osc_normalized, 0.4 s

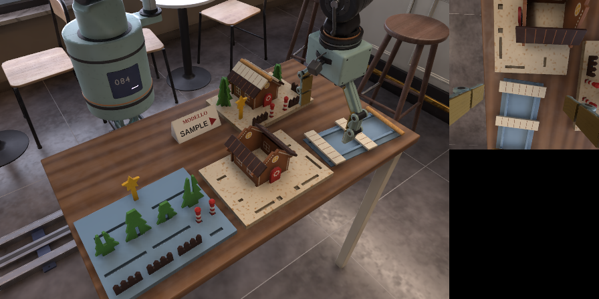R 848 303 127, -1 9 -100, -100 10 2, 164. Base. Camera 1289 -323 723, -59 40 -70, 57 82 -1

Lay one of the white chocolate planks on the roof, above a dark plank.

[0.013, 0.089, -0.309, -0.107, 0.006, -0.015, -0.87, 0.000, 0.000, 0.000]
